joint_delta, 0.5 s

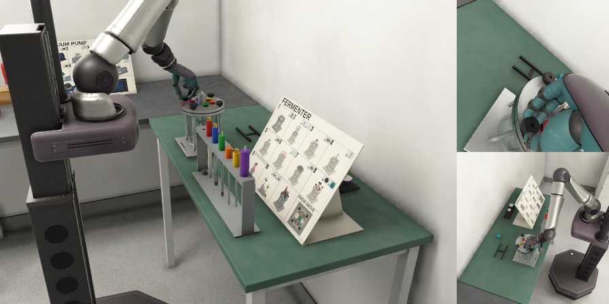R joints -22 46 49 111 86 -57 -59, 365 382 194, 0 1 -100, 99 13 0, 15, tips 7 30 123, 21 59 126, 1 61 125, -10 43 56, -22 42 51. Torso joints 802. Base. Camera 75 -1169 711, 26 86 -43, 96 -28 0

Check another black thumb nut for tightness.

R486507496487520473513485t521537482i499479490m505484492r500500500l500500500 B500500499
